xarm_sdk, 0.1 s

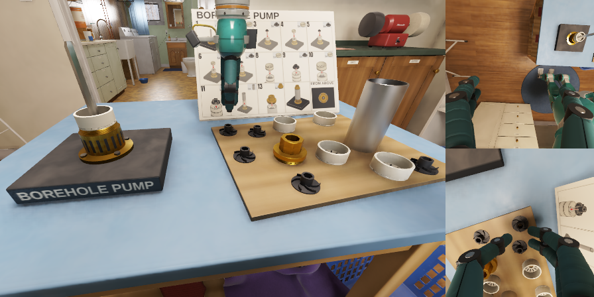R 587 -80 83, 0 1 -100, 99 -16 0, 25, tips 0 -21 144, 12 21 146, -12 21 146. L 342 508 492, 0 0 -100, 0 -100 0, 126, tips 0 75 145, 12 -74 147, -12 -74 147. Base. Head -8 31. Camera 189 -12 208, 85 -11 -52, -13 -99 0
right.set_servo_cartesian([587.0, -79.7, 83.1, -179.8, -0.5, 80.6])
right.set_gripper_position(167)
right.move_thumb(0.0, -20.8, 144.4)
right.move_index(11.5, 20.8, 146.0)
right.move_middle(-11.5, 21.3, 145.9)
left.set_servo_cartesian([341.6, 508.5, 492.4, 179.8, 0.0, 0.1])
left.set_gripper_position(850)
left.move_thumb(0.0, 75.1, 145.4)
left.move_index(11.5, -74.1, 146.5)
left.move_middle(-11.5, -74.1, 146.5)
base.move(0.0, 0.0, 0.0)
head.move(-7.6, 31.1)

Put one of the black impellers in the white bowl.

right.set_servo_cartesian([586.2, -78.7, 70.0, -179.8, -0.5, 84.2])
right.set_gripper_position(156)
right.move_thumb(0.0, -18.4, 144.5)
right.move_index(11.5, 18.9, 146.1)
right.move_middle(-11.5, 19.3, 145.9)
base.move(-0.1, 0.2, 0.0)
